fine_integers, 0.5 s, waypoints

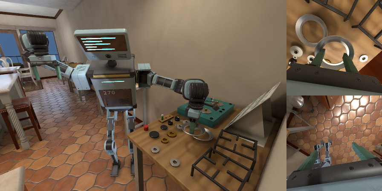R 375 -325 1196, 0 0 -100, 0 -100 0, 110. L 588 460 946, 1 0 -100, 83 -56 1, 57. Base. Camera 1129 181 1343, -94 5 -35, 6 100 -2
37467,-32455,119573,-31409,6,1,11000,58763,46027,94555,27737,14671,64,5720,0,0,0

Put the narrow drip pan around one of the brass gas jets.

37444,-32452,119582,-31415,7,-5,11000,48411,54506,97470,27730,14668,-7,6043,15,6,2
